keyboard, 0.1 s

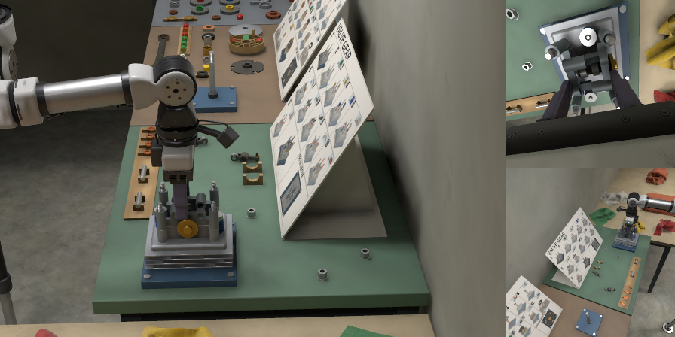R -128 771 1186, 0 100 0, 3 0 -100, 58. Base. Camera 890, -1 51 86, 100 1 0

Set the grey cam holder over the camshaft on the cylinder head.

> z15
